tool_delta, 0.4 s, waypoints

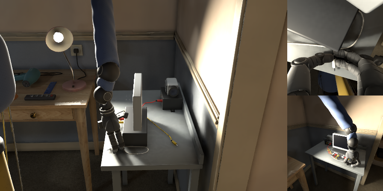R -118 784 1003, 17 98 -7, 36 -13 -92, 1, tips 0 -15 157, 15 5 160, -15 12 159. Base. Camera 787, 0 46 89, 100 0 0

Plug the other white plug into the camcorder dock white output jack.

R503503478500500500499t500509496i500492496m500491497
